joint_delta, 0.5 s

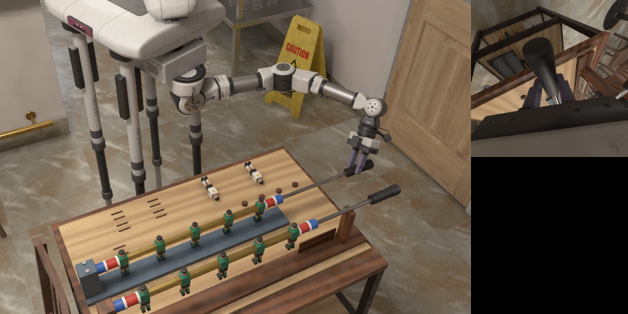R joints -64 93 87 62 57 87 -63, 815 242 123, 13 -52 -85, 89 -32 34, 31. Torso joints 586. Base. Camera 1338 -1047 1371, -47 57 -68, 75 66 4

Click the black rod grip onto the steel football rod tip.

R491500500530499492485469 B500500500
